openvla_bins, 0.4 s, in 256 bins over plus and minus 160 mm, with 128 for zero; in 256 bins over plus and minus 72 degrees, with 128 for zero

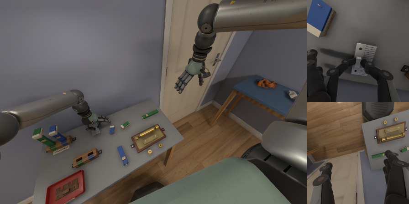R 206 -91 573, 0 70 71, -94 24 -24, 126, tips 0 -75 145, 23 74 147, 0 74 147, -23 74 147. L -422 187 754, 0 71 71, -76 46 -46, 10, tips 0 15 144, 23 -97 134, 0 -12 146, -23 -95 136. Base. Camera 696, 0 -70 -71

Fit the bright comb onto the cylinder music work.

128 128 128 128 128 128 255 128 128 128 128 128 128 128 128 128 128 128 128 132 98 96 128 131 131 1 128 125 126 128 133 131 128 132 126 128 131 130 128 128 128
